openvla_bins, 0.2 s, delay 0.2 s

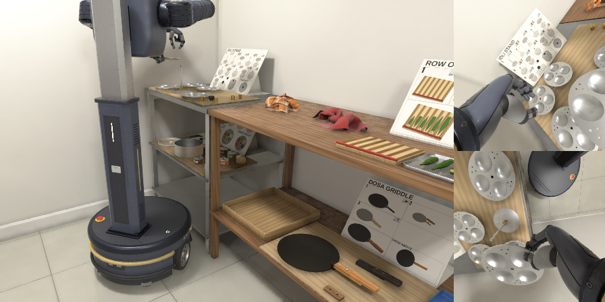R -373 -539 1867, 19 15 97, -13 98 -12, 0, tips 15 41 124, 22 54 124, 6 54 124, -10 43 56, -22 42 51. L -319 -666 2057, -2 95 32, -98 4 -18, 21, tips 15 -29 124, 23 -65 126, 6 -65 125, -10 -40 66, -21 -40 60. Base. Camera 1168, 2 -95 -33

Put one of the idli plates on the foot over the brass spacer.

136 131 129 129 169 140 0 128 128 128 128 128 128 128 128 128 128 128 128 128 128 128 128 128 128 128 128 128 55 128 128 128 128 128 128 128 128 128 128 128 128 128 128 128 128 128 128
